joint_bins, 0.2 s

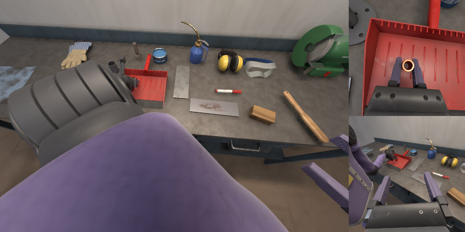R joints 9 30 14 134 -69 80 -36, 258 -81 326, 13 98 -12, 99 -13 2, 68. L joints 0 8 73 92 28 -57 147, 186 525 37, 51 52 -68, 71 -70 0, 20. Torso joints 485. Camera 65 49 508, 29 35 -89, 77 -64 0

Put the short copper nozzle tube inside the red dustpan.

128 128 128 128 128 128 128 255 128 129 128 127 128 129 128 173 128
